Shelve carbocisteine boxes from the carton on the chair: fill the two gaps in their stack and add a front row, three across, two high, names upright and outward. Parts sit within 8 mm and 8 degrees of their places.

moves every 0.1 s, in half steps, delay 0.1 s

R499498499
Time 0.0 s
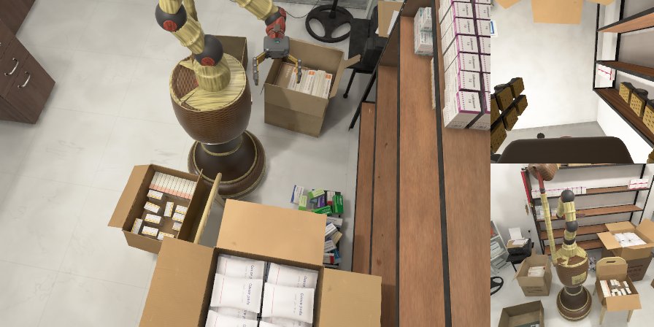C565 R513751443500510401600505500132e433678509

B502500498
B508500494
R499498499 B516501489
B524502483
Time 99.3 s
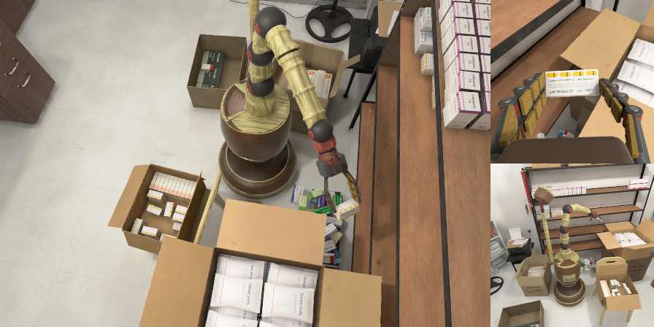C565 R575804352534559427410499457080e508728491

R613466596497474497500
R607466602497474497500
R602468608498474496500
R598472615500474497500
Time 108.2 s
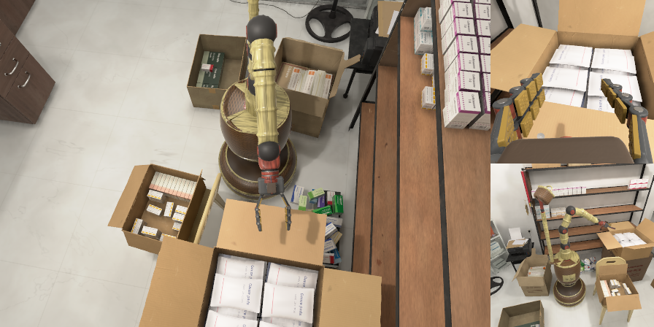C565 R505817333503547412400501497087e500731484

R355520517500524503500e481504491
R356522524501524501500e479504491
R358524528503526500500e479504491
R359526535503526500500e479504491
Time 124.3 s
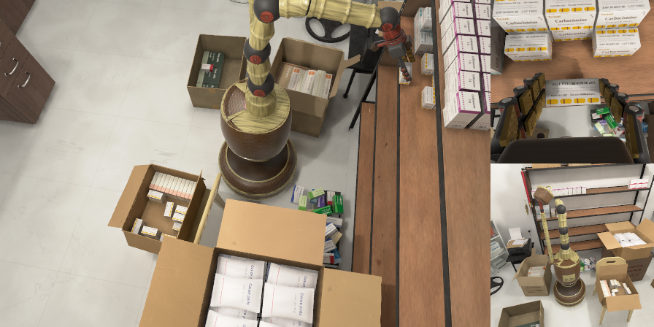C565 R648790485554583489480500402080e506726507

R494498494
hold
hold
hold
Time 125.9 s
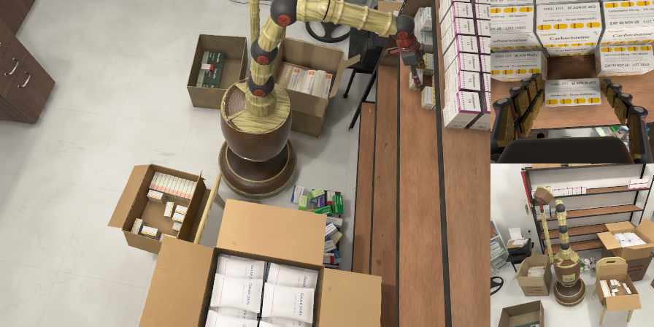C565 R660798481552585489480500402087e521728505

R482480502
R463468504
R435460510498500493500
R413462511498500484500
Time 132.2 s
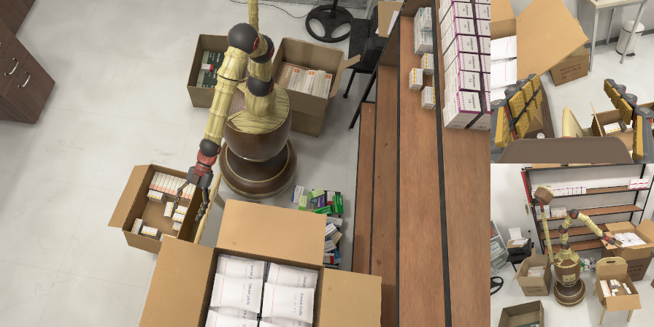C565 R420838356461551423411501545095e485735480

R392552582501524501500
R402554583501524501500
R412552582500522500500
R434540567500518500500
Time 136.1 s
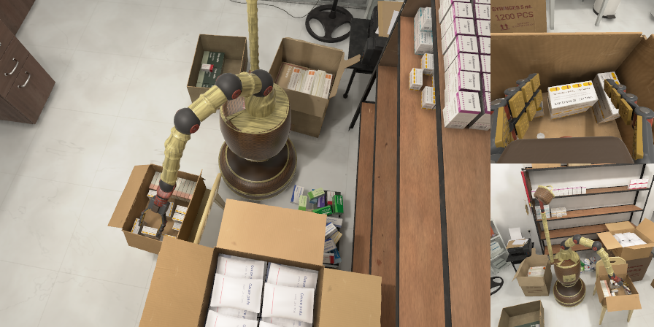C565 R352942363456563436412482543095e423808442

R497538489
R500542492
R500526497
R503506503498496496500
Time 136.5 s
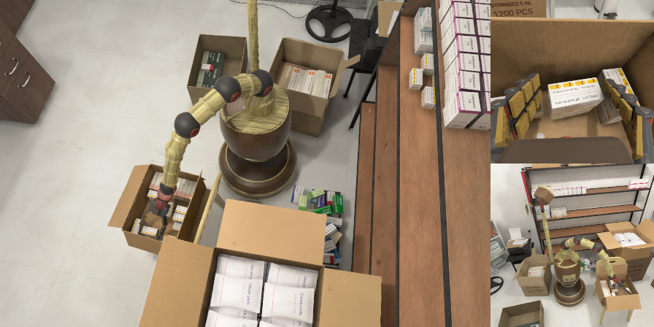C565 R352948361456563436412482543095e422814441

R507498504497492492500
R509498505497490489500
R510498507498490490500
R509498505500492494500
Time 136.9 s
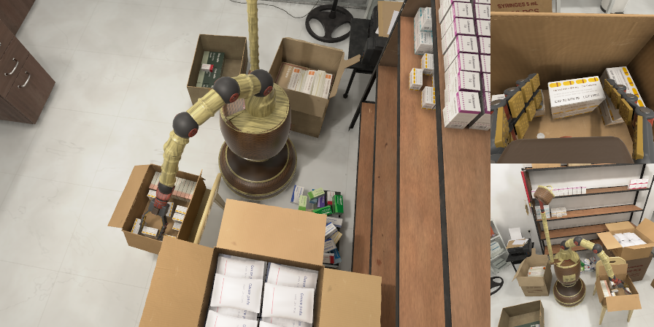C565 R352949361462564433409486539096e420815442

R504494501
hold
hold
hold
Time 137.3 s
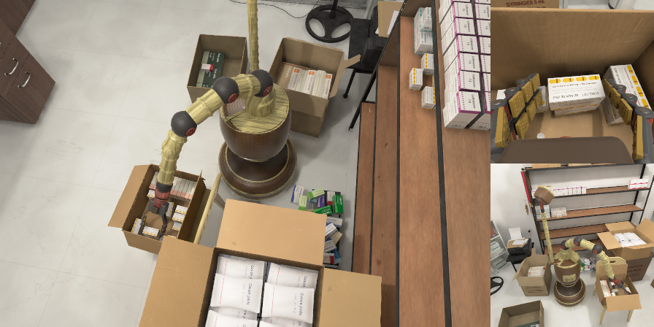C565 R353949362466565432407489536095e419814443

hold
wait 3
R500492508497492492500
R502490516495486485500
R501496520495486485500
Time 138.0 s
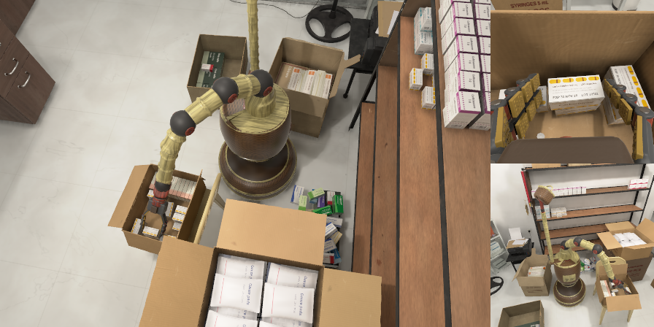C565 R353949362468565431407491534095e417814444

R505504513497490489500
R503504506498494493500
R501498501
hold
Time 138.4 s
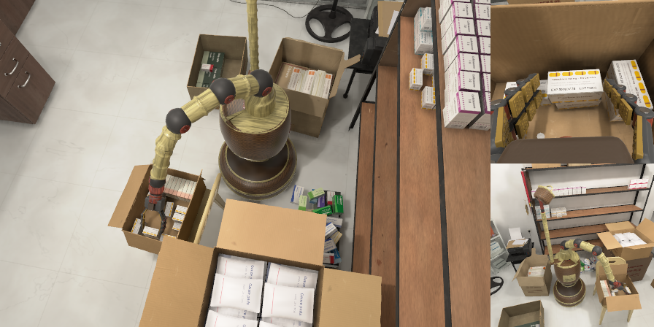C565 R353950364480566427404500527095e413815447

R501496501500500500483
hold
hold
hold
R501494501
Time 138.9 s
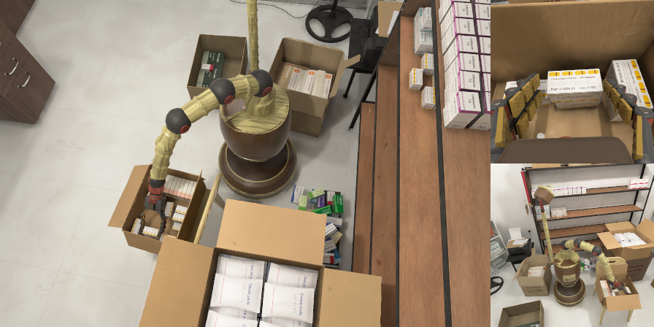C565 R353950364480566428404501527093e412815447

hold
hold
R501496501499500501495
R501492501
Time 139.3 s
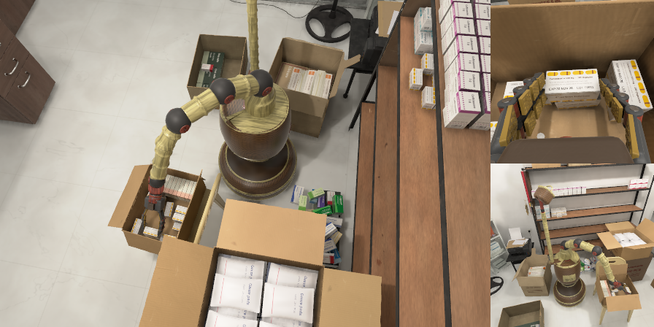C565 R353950364480566428404500527081e412815447

R501474501
R501450501
R506430506497504497500
R513422510493512496500
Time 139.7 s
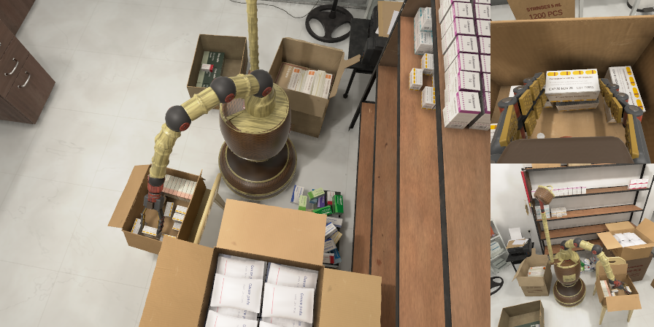C565 R353943365479565427404500527080e413811448

R520424514489520497500
R526428519486528498500
R530428523486532500500
R533424523489534503500
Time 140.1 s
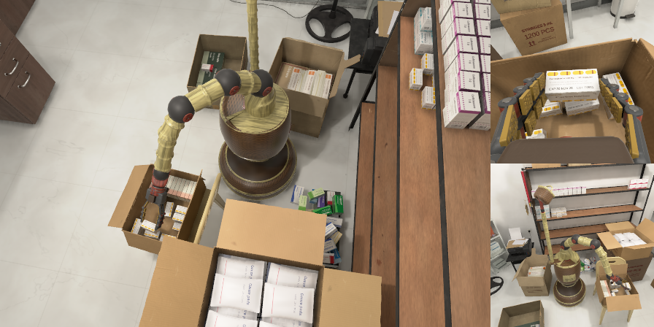C565 R357928368468560426410505543080e419797450

R537416524493534507500
R543408524497532509500
R543402524499528510500
R544400523500522508500
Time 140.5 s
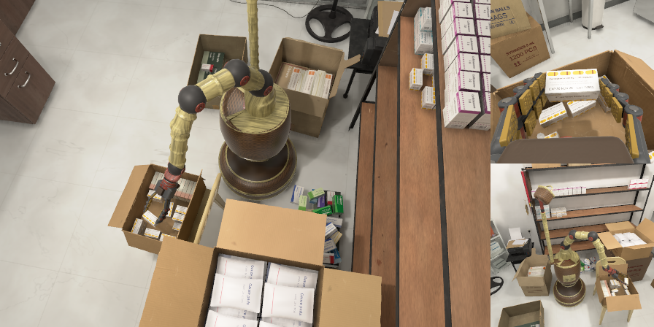C565 R364913373451555432421504561080e433781450

R543400521499514507500
R543396519497506506500
R544396514497500503500
R547394511499496501500
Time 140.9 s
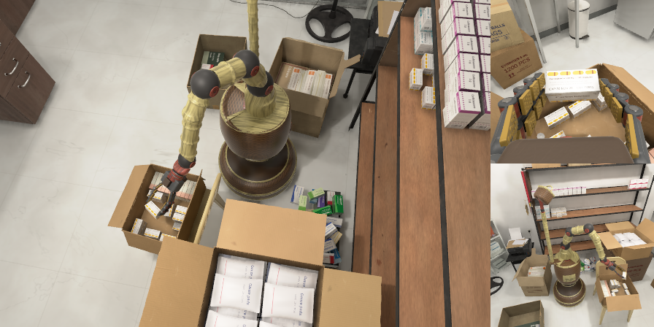C565 R374890378440551438428500569080e448765455

R547394509499494501500
R548396507500494500500
R548398504501494499500
R547402503503494500500
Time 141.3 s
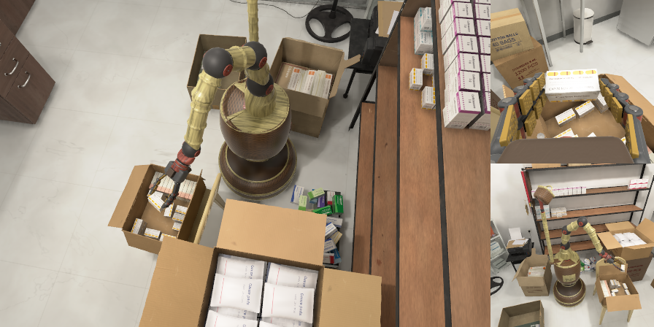C565 R384870380442551436426501567080e461750467

R538420500
R528442499500496500500
R514468497
R504486498
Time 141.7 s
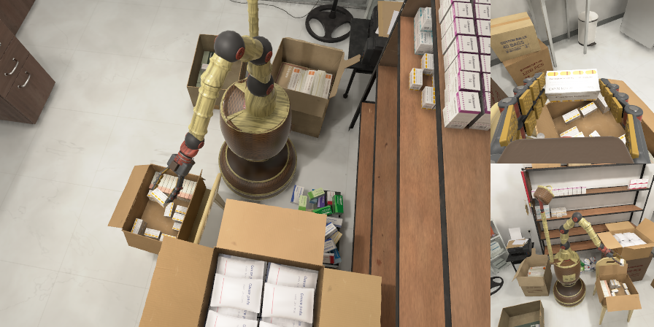C565 R391856381444552435424500565080e472740477

hold
R501494501
hold
hold
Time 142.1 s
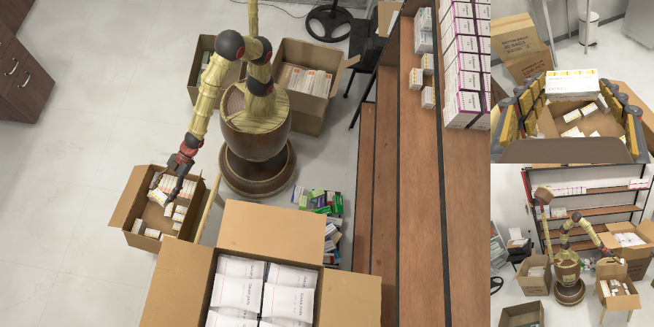C565 R391855380445552435424500565080e473740477

hold
R504496501
hold
R503496503
hold
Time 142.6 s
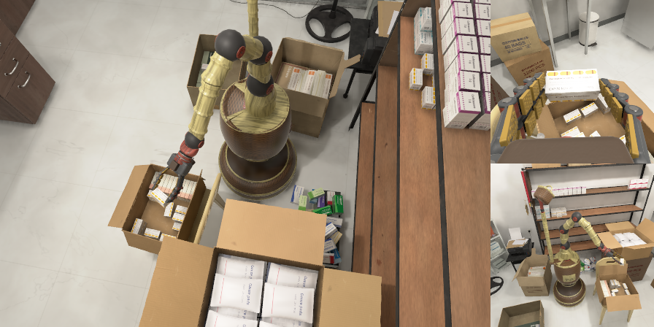C565 R391855380445552435424500565080e473740478

hold
R521482481500494500500
R546468458500488500500
R577448433500484500500
R600438418500478500500
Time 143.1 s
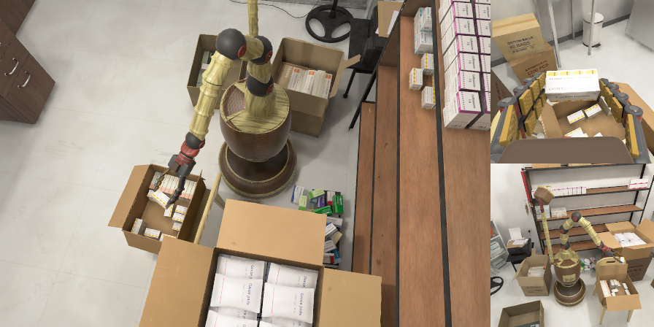C565 R395852376447552433421500562080e475739478

R616432412499474501500
R624432413497474500500
R629438419497474500500
R635438424496472502500
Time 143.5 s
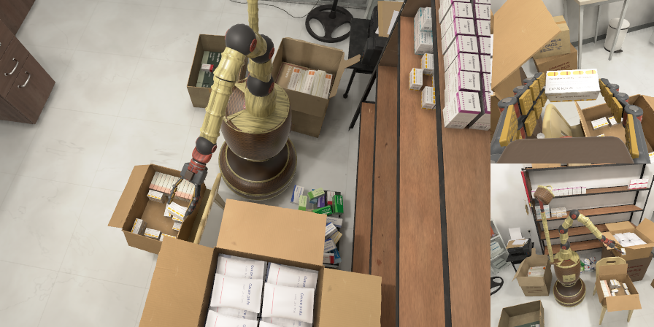C565 R417840359458551425413500549080e483735480

R641444433496472502500
R646446439494472500500
R650452446494472500500
R654456453494472500500
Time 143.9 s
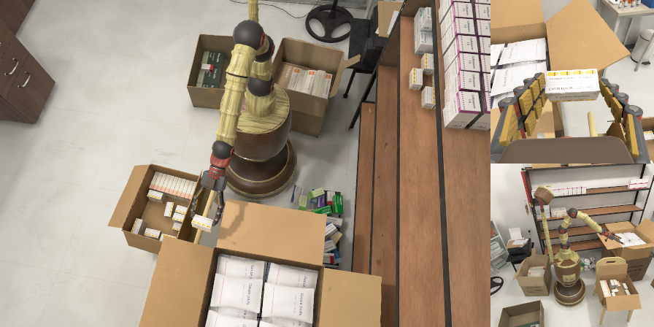C565 R446829344472549417405500532080e490733482

R660462462497472500500
R660466470497472500500
R664468479499472499500
R664470484499472499500
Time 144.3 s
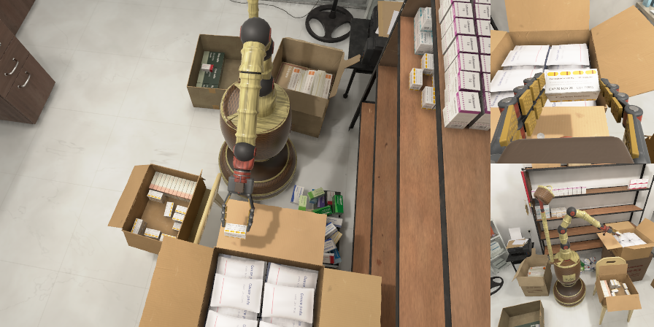C565 R478821335488547413401499513080e496732483

R665472494501472499500
R657476503504472498500
R619480508506478500500
R578484508506486500500
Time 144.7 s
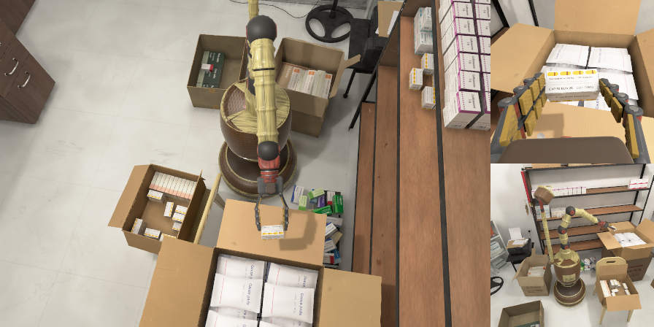C565 R511816333505549413400500494080e501731485

R557488510506490500500
R550490509504492501500
R550488509504492501500
R550488509504492501500
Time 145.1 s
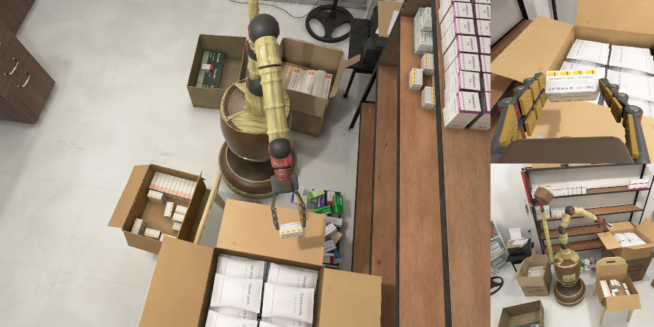C565 R524814335512552415401500486080e502731485

R548486510503492500500
R543488510503494500500
R539490512503494500500
R536490512503494500500
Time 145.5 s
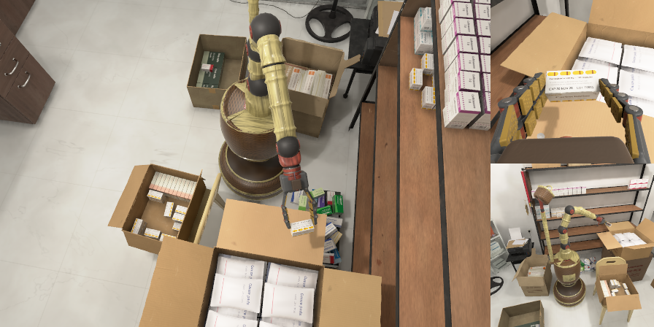C565 R534813336517555418402500480080e504730486

R536488512503494500500
R537488513503494500500
R536488512503494500500
R536490512503494500500
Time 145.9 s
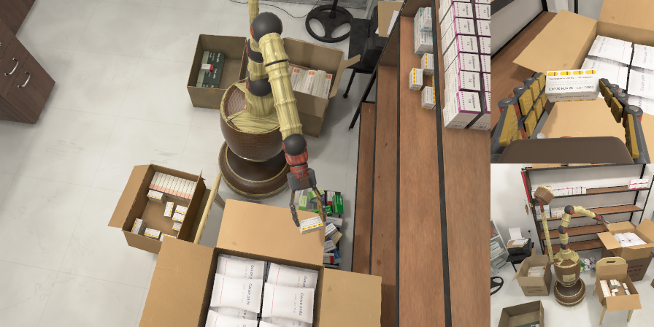C565 R542811338520556420403500476080e504730486

R540488513503494500500
R570476528501488501500
R612462548501480501500
R635450567501474501500
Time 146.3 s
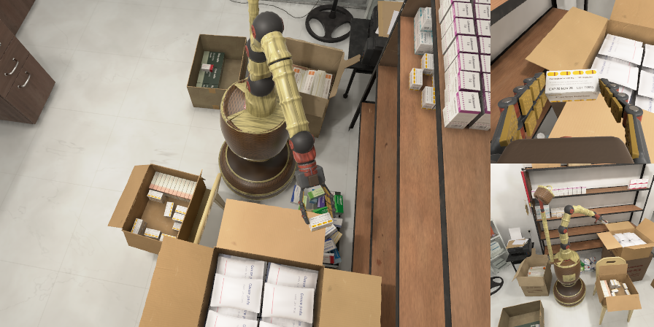C565 R552809341524558422404500471080e506730487

R638446578501474499500
R632444587500474497500
R626444594497472497500
R622448601497472497500
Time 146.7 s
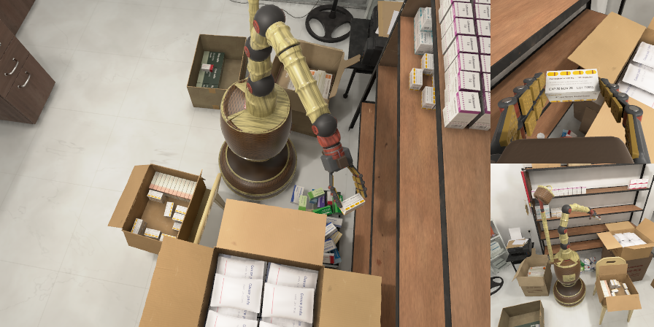C565 R580799355536559428411500455080e507728494

R616450607500472497500
R612458614500472497500
R608464622500470497500
R602472627500470497500
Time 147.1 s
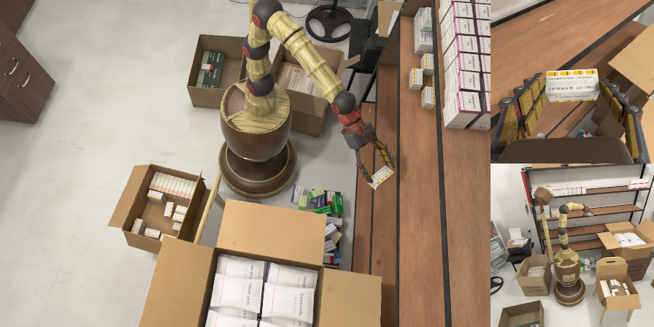C565 R604790377550557435421500439080e505727501

R597476633501470499500
R587480641500470500500
R579482646500470500500
R569484651501470499500
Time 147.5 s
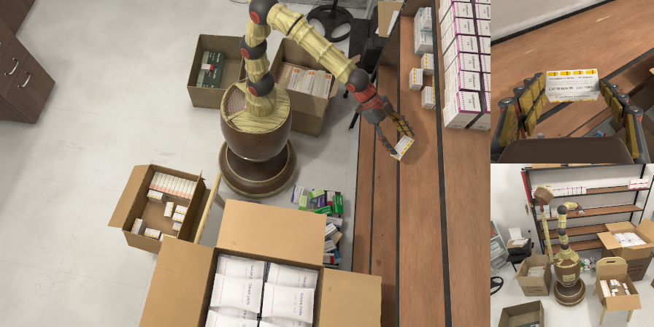C565 R625785404562557446435499424080e502727506

R561484654501468499500
R552486657501468499500
R547486657503468500500
R540488659503468500500
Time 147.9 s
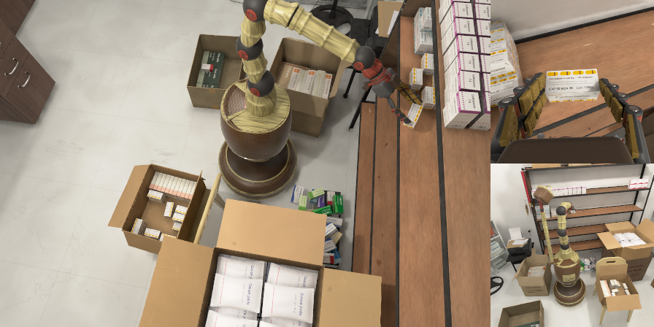C565 R638783435572557460452499412080e496727510

R535490660503468503500
R530492663503466503500
R527492663503466506500
R527494661504476507500
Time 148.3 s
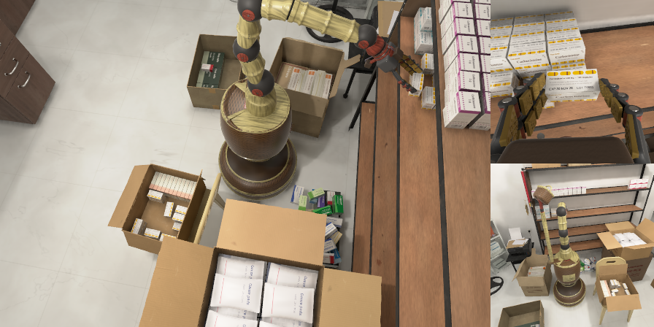C565 R646781468578558477472499404080e492727510

R528496653506486508500
R525498625503496506500
R517498590503502503500
R507496548503504500500
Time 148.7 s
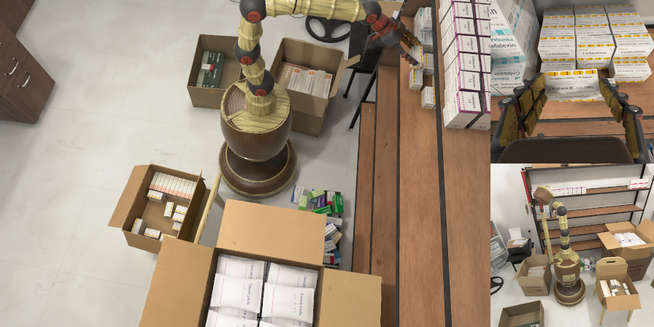C565 R652781499576563486482499402080e495726509

R499496516
hold
hold
hold
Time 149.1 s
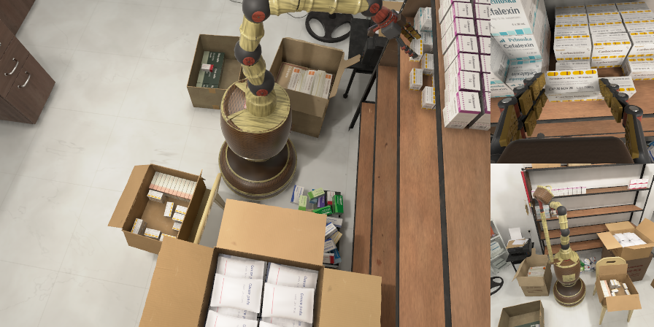C565 R653781505576563485480500402080e496726508

hold
R497498497
R493500496
hold
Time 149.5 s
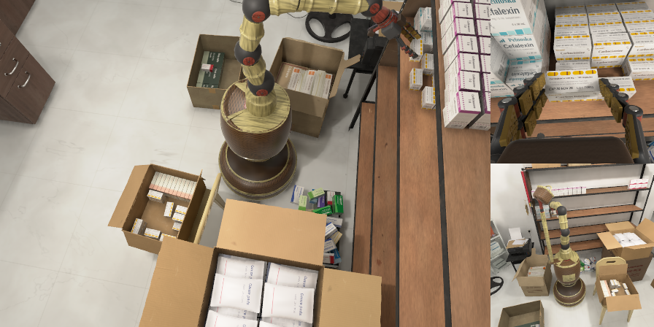C565 R653781505576563485480500402080e496726508

hold
hold
hold
R517502494500500503500
